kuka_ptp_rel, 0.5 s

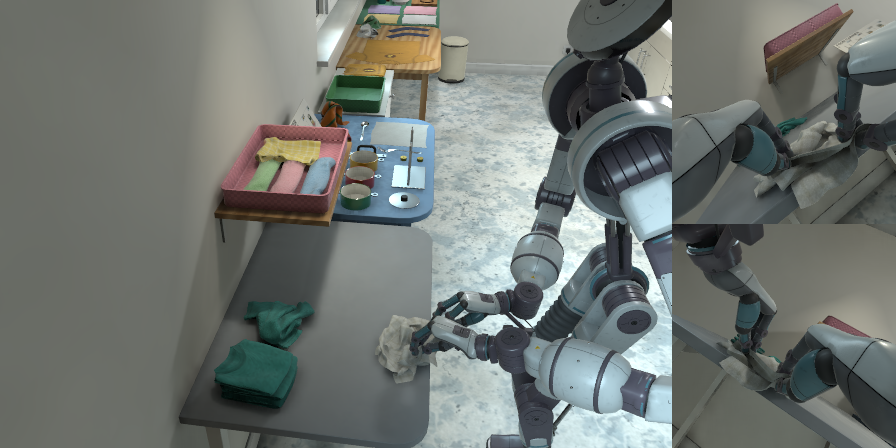R joints 8 29 -72 110 -91 -59 100, 356 83 765, 77 20 -61, 59 17 79, 0, tips 23 50 153, 32 67 156, 5 62 155. L joints -21 37 -17 124 -64 -18 86, 411 192 781, 60 -15 -78, -75 21 -62, 0, tips 19 -51 154, 31 -62 155, 4 -61 155. Torso joints 537. Base. Camera 456 1285 1892, 13 -82 -56, -99 -15 -1

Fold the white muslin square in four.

R: PTP_REL {A1 -0.09, A2 0.03, A3 -0.49, A4 -0.81, A5 -1.79, A6 -0.57, A7 1.94}
L: PTP_REL {A1 -0.71, A2 3.91, A3 -2.28, A4 2.31, A5 6.10, A6 -4.46, A7 -3.67}
